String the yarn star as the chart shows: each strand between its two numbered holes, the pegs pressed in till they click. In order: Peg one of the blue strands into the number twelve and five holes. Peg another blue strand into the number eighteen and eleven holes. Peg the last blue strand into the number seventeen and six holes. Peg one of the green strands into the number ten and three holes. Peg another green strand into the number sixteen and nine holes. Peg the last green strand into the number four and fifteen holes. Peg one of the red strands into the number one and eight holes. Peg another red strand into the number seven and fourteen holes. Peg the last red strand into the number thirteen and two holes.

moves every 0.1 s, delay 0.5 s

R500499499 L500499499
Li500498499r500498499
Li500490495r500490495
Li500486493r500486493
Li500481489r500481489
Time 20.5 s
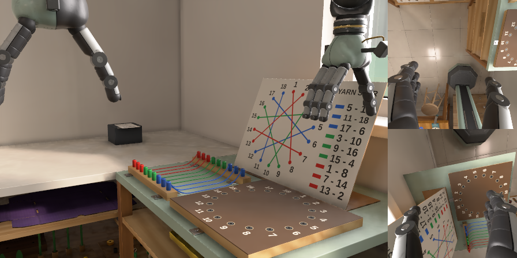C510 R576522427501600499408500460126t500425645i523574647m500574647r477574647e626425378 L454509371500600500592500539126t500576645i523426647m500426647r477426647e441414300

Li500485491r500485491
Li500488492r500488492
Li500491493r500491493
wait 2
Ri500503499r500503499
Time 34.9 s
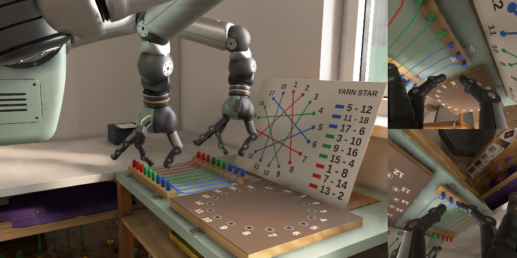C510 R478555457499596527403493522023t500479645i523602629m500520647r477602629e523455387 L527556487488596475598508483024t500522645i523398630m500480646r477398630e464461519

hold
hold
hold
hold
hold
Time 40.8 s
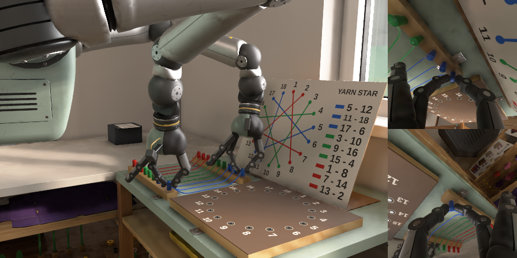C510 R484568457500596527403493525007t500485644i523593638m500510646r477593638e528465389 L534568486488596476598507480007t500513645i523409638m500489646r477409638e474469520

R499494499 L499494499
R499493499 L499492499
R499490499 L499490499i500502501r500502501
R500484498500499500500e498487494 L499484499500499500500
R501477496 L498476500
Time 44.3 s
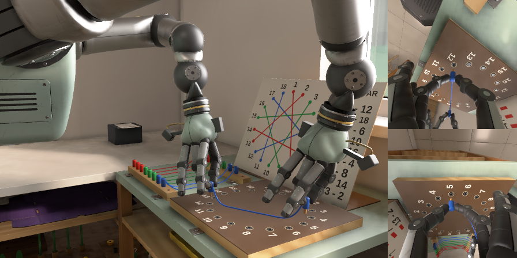C510 R552561409479596517419493442007t500485644i523584643m500510646r477584643e528461339 L508562435518596480553508585007t500513645i523420644m500489646r477420644e476473518

L499499500500499500500
hold
hold
R498498501
hold
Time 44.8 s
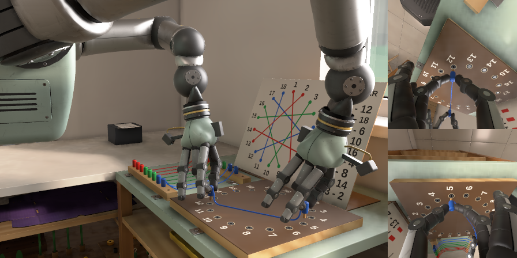C510 R552563409479596517419493442007t500485644i523584643m500510646r477584643e529462339 L508563435518596480553508585007t500513645i523420644m500489646r477420644e476474518

R499499501
hold
hold
hold
hold
hold
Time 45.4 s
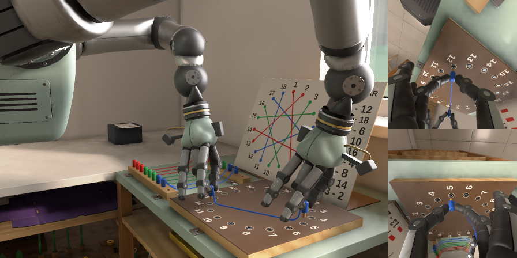C510 R552563409479596517419493442007t500485644i523584643m500510646r477584643e529462339 L508563435518596480552508585007t500513645i523420644m500489646r477420644e476474518

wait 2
R498502499 L497501501
R498505499 L496503502
R498505499 L497503501
R498503500 L499503501
R499502500 L499503501
R499503500 L499503500
R499504501 L499504500
R499504501 L499504500
L499503501
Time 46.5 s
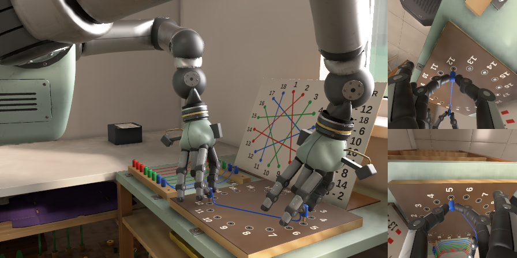C510 R552565409479596517419493442007t500485644i523584643m500510646r477584643e529463339 L507564435518596480552508585007t500513645i523420644m500489646r477420644e476475518

hold
hold
R498501500 L498501500
hold
hold
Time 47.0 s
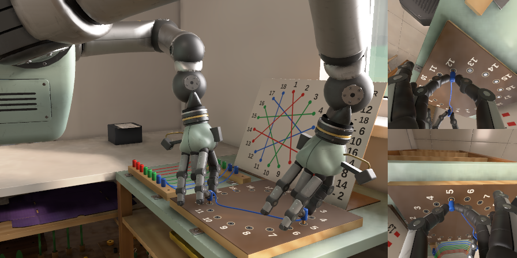C510 R552567409479596517419493442007t500486644i523584643m500510646r477584643e529464339 L508566435518596480552508585007t500513645i523420644m500489646r477420644e476476518

hold
hold
hold
hold
R499500499t500516493i500501499m500475487r500501499 L499501499t500483492i500500499m500526487r500500499
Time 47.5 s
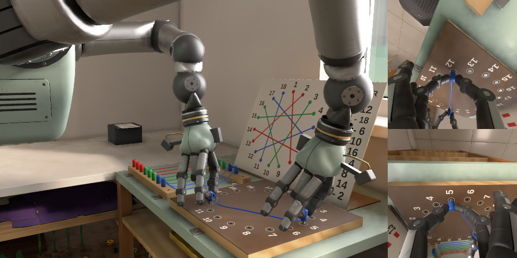C510 R552567409479596517419493442007t500486644i523584643m500510646r477584643e529464339 L508567436518596480552508585007t500513645i523420644m500489646r477420644e476477518

Rt500525487m500463476 Lt500475486m500537476
Rt500526486i500499500m500462474r500499500e501504500 Lt500474485i500501500m500539474r500501500
R498502500i500497501r500497501 L498503500t500474485
R498504500i500496502m500462474r500496502e502509501 L498505500i500502501m500539473r500502501
R499506500t500526486i500496502r500496502 L498506500
R499507500 L499507500
R499507500 L499508500
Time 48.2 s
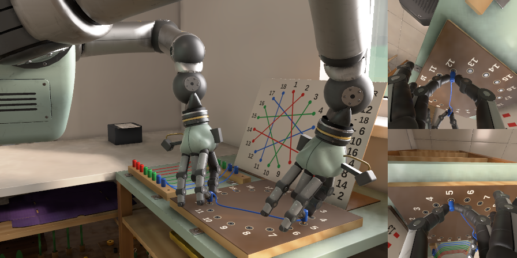C510 R552567409479596517419493442005t500486644i523584642m500509646r477584642e529464339 L508567435518596480552508585006t500512644i523420644m500489646r477420644e477477518

R499507500 L499507500
hold
L499505500
hold
hold
